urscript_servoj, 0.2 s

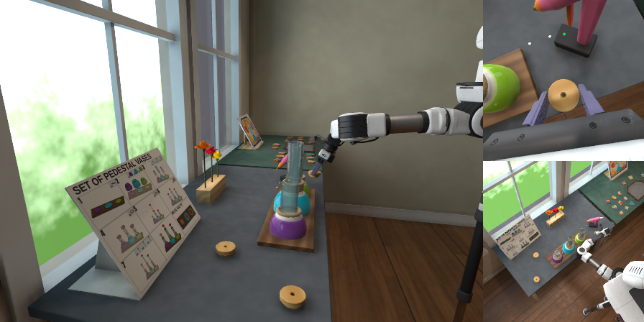R joints -25 86 101 106 -57 -78 91, 758 -225 859, 43 0 -90, 3 -100 1, 56. Torso joints 675. Base. Camera 506 1096 1255, 42 -87 -26, -90 -44 0
servoj([-0.4378, 1.5069, 1.7684, 1.8572, -1.0000, -1.3625, 1.5910])
rq_move(125)
set_torso([0.675])
set_base([0.000, 0.000, 0.0000])

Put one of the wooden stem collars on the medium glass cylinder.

servoj([-0.4966, 1.5932, 1.6848, 1.9227, -1.1073, -1.4617, 1.5313])
rq_move(147)
set_torso([0.674])
